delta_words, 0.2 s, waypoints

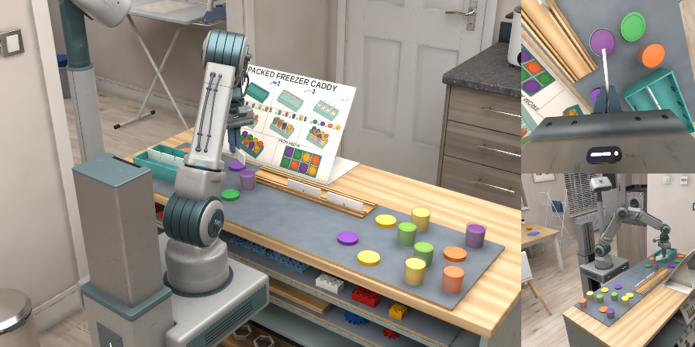R -96 802 1794, 0 100 -1, -91 0 -42, 3. Base. Camera 910, -1 44 90, 100 2 0

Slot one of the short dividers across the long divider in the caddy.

R left 37 away 15 cw 10 close 3
